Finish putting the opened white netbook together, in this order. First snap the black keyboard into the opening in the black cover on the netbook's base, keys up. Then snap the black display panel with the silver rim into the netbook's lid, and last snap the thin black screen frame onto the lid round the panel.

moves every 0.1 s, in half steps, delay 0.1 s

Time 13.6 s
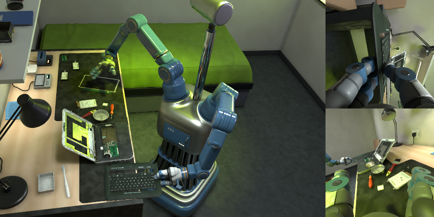C541 R440785650490512401405529513115t500428616i515570617m485570617e485715684 L528822494403521485479402497001t500514617i515488621m485490620e594736515

Lt500485491i500511492m500513493
Lt500478484i500516488m500520488
Lt500478482i500518486m500521486
Lt500480484
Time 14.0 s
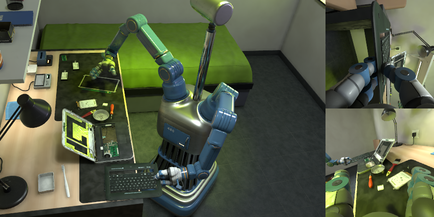C541 R440785650490512401405529513115t500428616i515570617m485570617e485715684 L528822494403521485479402497000t500511616i515491620m484491620e594736515

hold
hold
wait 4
L506498501500498504500
L510496503500498509500
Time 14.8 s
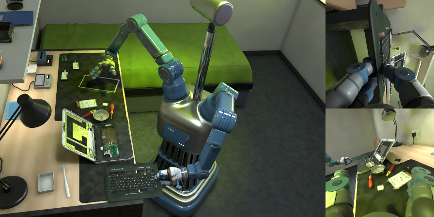C541 R440785650490512401405529513115t500428616i515570617m485570617e485715684 L528822494403521485479402497000t500511615i515491619m484491620e594736515

L508490502
L502482501500502504500
L499476502497502505500
L500474500497500505500
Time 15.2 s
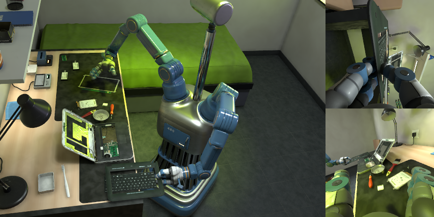C541 R440785650490512401405529513115t500428616i515570617m485570617e485715684 L530820495402516485484401497000t500511615i515491619m484492620e596736515

L500468500500500504500
L500460500500500504500
L500454500499500506500
L500456500499500506500
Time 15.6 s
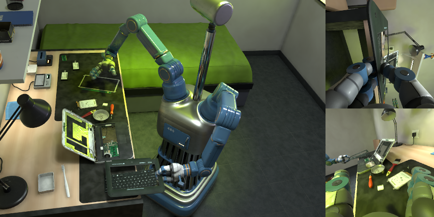C541 R440785650490512401405529513115t500428616i515570617m485570617e485715684 L530812495402513484487401498000t500511615i515490619m484492620e598732516

L500472500
hold
hold
hold
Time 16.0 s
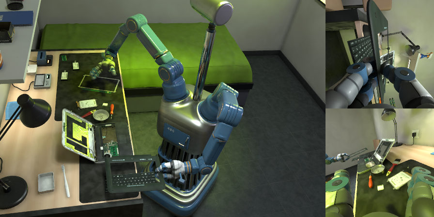C541 R440785650490512401405529513115t500428616i515570617m485570617e485715684 L530808495402511484489401498000t500511615i515490619m484492620e599727518

R519502467512492475500t500504500i500495500m500495500 L499478479
R538504432524484452500t500511500i500489500m500489500 L497456461
R546502416532482444500t500511500i500489500m500489500 L495448451
R546504416535482444500t500510499i500490499m500490499 L495450451
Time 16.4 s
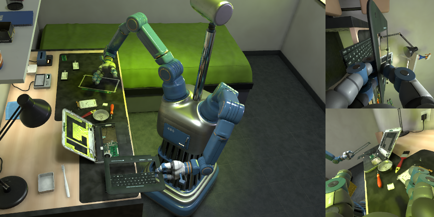C541 R445785640502524403414549511105t500435617i515563618m485563618e485710679 L529802489402511484489401498000t500511615i515490619m484492620e600725519

R550506413537486447500t500510499i500490499m500490499 L494448453e500476513
R552506408544488452500t500511500i500489500m500489500 L497450452t500482485i500518487m501521485
R555506402548490457500t500511500i500488500m500488500 L496450454
R557506399552494463500t500512500i500488500m500488500 L497450452
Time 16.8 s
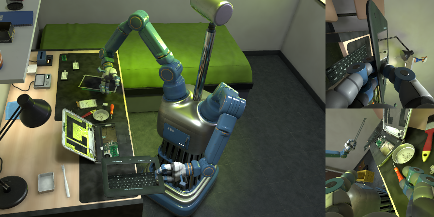C541 R456787620525547415436574522081t500447616i515551617m485551617e488701666 L528791478402511485489401498000t500511615i515490619m484492620e601719522

R560506393552500472500t500511500i500488500m500488500 L494450453
R561506390552504481500t500511500i500488500m500488500 L495452455
R561506390548510488500t500503500i500497500m500497500 L498470472
R560506392542514496500t500515496i500488497m500488497
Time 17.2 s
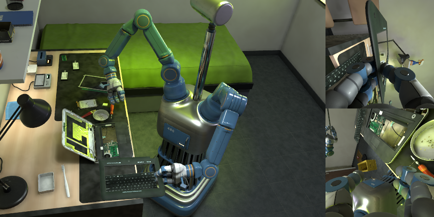C541 R469788596536570438451571551056t500459616i515538618m485538618e494693656 L527781469402511484489401498000t500510615i515490619m484492620e602717523

R562506392534518503500t500504500i500496500m500496500
R563506391527520509500t500510497i500492498m500492498
R563506391518522513500t500518493i500485495m500485495 L501498503
R563508391508524515500t500498501i500501501m500501501
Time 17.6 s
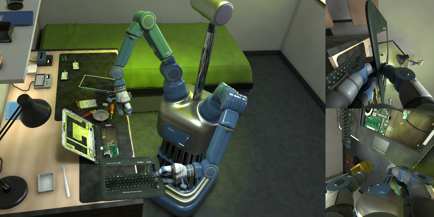C541 R482790572526584453457554572040t500469614i515531616m485531616e496690647 L527780468402511484489401498000t500510615i515490619m484492620e602716523

R563508391496526512500i500505502m500505502
R563508391487526509500 L500500500
R562508392478524505500
R562508392470520498500
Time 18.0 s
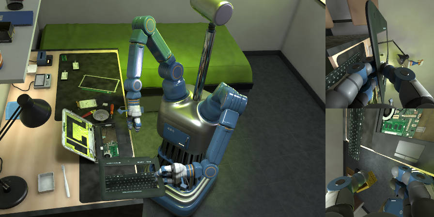C541 R496792548510583446465554577043t500466616i515532617m485532617e496691633 L527780468402511484489401498000t500510615i515490619m484492620e602716523

R560510393465518489500e465542427
R558512392460514482500
R560512392457510474500
R553510401458506468500
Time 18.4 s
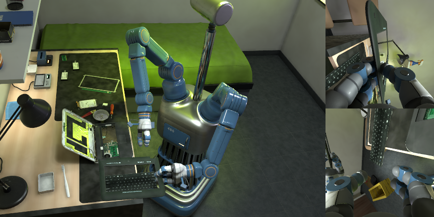C541 R510794524510565424479576562046t500465616i515533617m485533617e490699617 L527780468402511484489401498000t500510615i515490619m484492620e602716523

R530506439471504477500
R505502480
hold
Lt500482486i501519487m501522485
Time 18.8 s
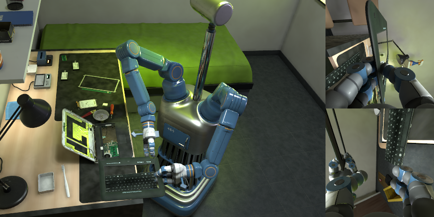C541 R516795513515550415491587549046t500465616i515533617m485533617e479715608 L527780468402511484489401498000t500510615i515490619m484492620e602716523

hold
hold
hold
R499502502
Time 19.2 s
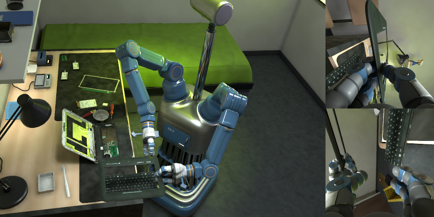C541 R516795514515550415491587549046t500465616i515533617m485533617e478715608 L527780468402511484489401498000t500511615i515490619m484492620e602716523

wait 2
R500500500
hold
R498520499496500500500
R497554496489498499500e465568480
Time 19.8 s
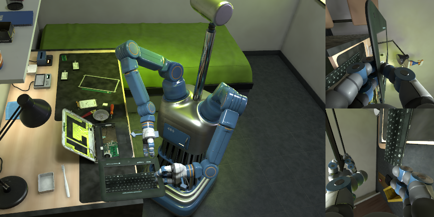C541 R516796514515550415491587549046t500465616i515533617m485533617e478715608 L527780468402511484489401498000t500511615i515490619m484492620e602716523

R496578494486498497500e454598475
R497580492484500496500e458608477
R502566487488500496500
R504550479492500498500
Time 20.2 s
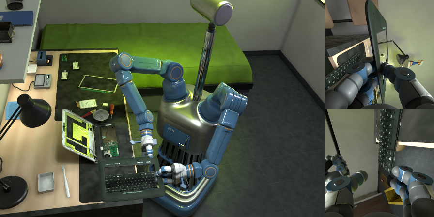C541 R515810512516541410492591541046t500465616i515533617m485533617e470734603 L527780468402511484489401498000t500511615i515490619m484492620e602716523

R505534471494500499500
R506524465
R508516462 Li501518488m501523484
R508514462
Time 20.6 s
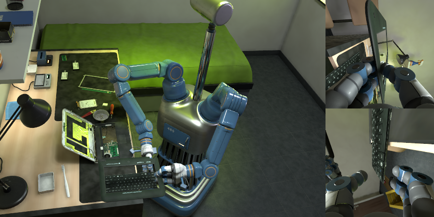C541 R516819506517537409493593536046t500465616i515533617m485533617e469746599 L527780468402511484489401498000t500511615i515490619m484492620e602716523

R506512470
hold
hold
hold
